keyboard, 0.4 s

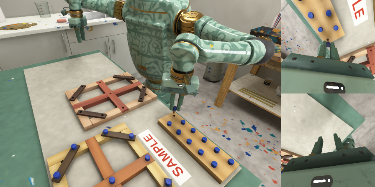R -338 314 940, -1 100 0, 18 0 98, 36. L 127 381 434, 0 100 0, -98 0 18, 13. Base. Camera 454, 1 60 80, 100 -1 0

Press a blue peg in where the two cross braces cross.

L> a64 r18 w33 x13
